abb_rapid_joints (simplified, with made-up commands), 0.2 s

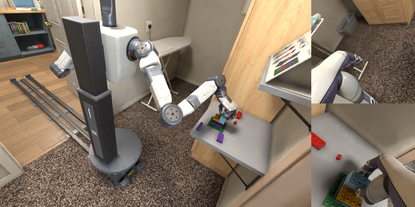R joints -39 42 59 115 23 -96 67, 221 -683 81, 3 -3 -100, -7 -100 3, 25, tips 14 28 124, 23 68 125, 7 68 124, -10 42 56, -22 42 51. L joints -31 33 22 134 59 -74 -31, 318 303 -11, 0 0 -100, -77 64 0, 96, tips 15 12 123, 21 -106 124, 4 -106 125, -13 -107 122, -28 -104 102. Torso joints 639. Camera -552 -631 610, 71 37 -60, 53 -85 10
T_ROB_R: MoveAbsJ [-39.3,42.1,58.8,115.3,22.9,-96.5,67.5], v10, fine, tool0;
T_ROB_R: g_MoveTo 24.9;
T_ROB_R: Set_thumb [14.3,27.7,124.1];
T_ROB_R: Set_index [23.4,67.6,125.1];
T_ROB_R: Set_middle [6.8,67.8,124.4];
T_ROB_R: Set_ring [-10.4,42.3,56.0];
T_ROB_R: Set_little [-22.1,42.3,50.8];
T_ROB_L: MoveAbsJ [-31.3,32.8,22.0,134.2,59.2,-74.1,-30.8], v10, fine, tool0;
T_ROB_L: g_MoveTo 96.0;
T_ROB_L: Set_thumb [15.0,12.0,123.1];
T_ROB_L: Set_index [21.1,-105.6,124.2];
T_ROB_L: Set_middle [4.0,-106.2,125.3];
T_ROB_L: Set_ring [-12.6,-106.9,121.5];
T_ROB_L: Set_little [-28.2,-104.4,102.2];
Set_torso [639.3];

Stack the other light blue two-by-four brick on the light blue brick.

T_ROB_R: MoveAbsJ [-39.2,41.6,57.2,113.8,22.8,-95.3,67.6], v50, fine, tool0;
T_ROB_R: g_MoveTo 10.0;
T_ROB_R: Set_thumb [19.2,65.1,107.5];
T_ROB_R: Set_index [21.1,47.7,118.8];
T_ROB_R: Set_middle [5.5,48.5,116.9];
T_ROB_R: Set_ring [-10.6,42.5,55.8];
T_ROB_R: Set_little [-21.6,41.9,51.1];
T_ROB_L: MoveAbsJ [-30.8,33.0,21.5,134.7,58.6,-74.6,-29.9], v10, fine, tool0;
Set_torso [638.1];
